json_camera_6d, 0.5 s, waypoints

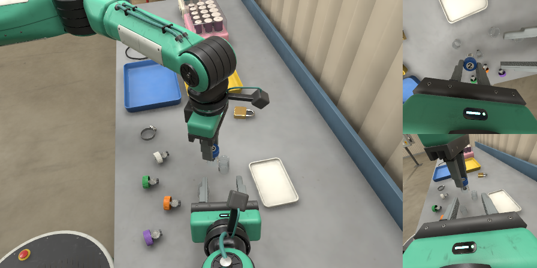R 40 97 568, 1 -50 87, 100 -5 -4, 56. L 19 29 621, 4 68 73, -32 71 -63, 31. Camera 619, -6 -68 -73
{"right": {"position": [0.040, 0.097, 0.568], "rotation": [-0.062, -0.866, -0.497, 0.998, -0.049, -0.040], "gripper": 0.056}, "left": {"position": [0.019, 0.029, 0.621], "rotation": [0.947, 0.206, -0.248, -0.319, 0.705, -0.633], "gripper": 0.031}}

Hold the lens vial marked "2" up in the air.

{"right": {"position": [0.040, 0.097, 0.569], "rotation": [-0.062, -0.866, -0.496, 0.998, -0.049, -0.040], "gripper": 0.056}, "left": {"position": [0.037, 0.055, 0.589], "rotation": [0.907, 0.277, -0.317, -0.419, 0.677, -0.605], "gripper": 0.018}}
